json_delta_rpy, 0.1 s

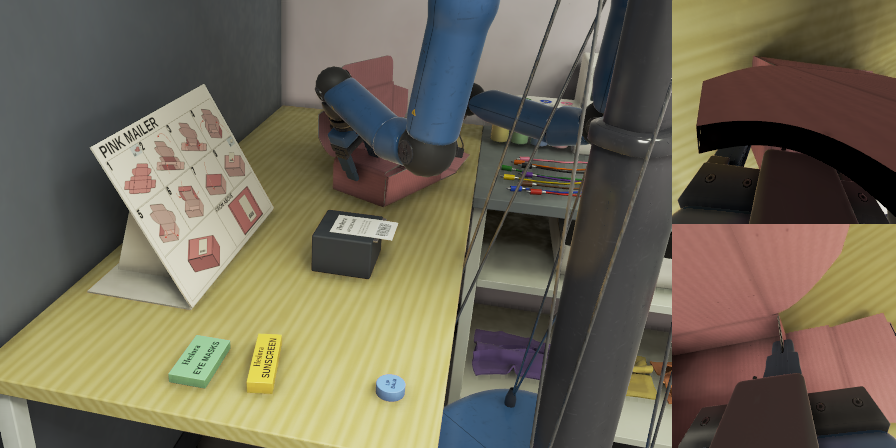R 553 -116 61, 69 16 -70, 23 -97 0, 2. L 479 81 79, 11 -47 -88, 19 -86 48, 70. Base. Camera -668 979 617, 73 -53 -43, -57 -82 3

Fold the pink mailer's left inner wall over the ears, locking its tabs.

{"right": {"grip": 0.00}, "left": {"position": {"x": 2.9, "y": 0.7, "z": -7.4}, "rotation": {"roll": 6.1, "pitch": -1.6, "yaw": 0.9}, "grip": 0.68}}
